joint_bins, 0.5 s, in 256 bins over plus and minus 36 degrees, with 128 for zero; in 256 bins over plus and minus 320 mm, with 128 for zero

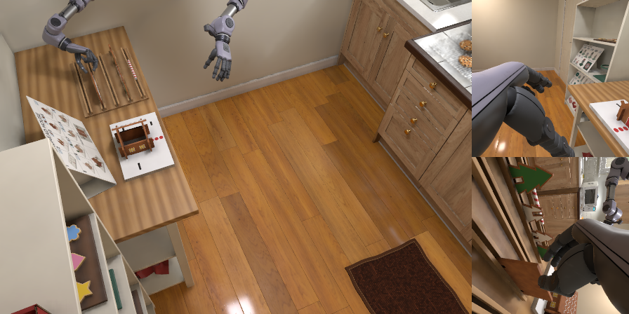R joints -3 42 98 97 -89 -145, 384 -314 129, 49 51 -71, -72 70 0, 23, tips 15 28 125, 22 66 126, 5 66 126, -11 40 66, -27 38 60. L joints -52 8 138 -35 -28 90, 297 300 244, 63 -29 -72, -63 -74 -25, 96, tips 15 12 123, 26 -105 124, 5 -106 125, -16 -106 122, -40 -102 103. Torso joints 713. Base. Camera 1475 898 1425, -54 -22 -81, -37 93 -1

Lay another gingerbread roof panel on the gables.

133 111 105 110 122 109 31 128 130 128 128 127 128 128 126 128 128 128 128 128 128 128 128 127 128 128 128 127 255 128 128 128 128 128 128 128 128 128 128 128 128 128 128 128 128 128 128 128
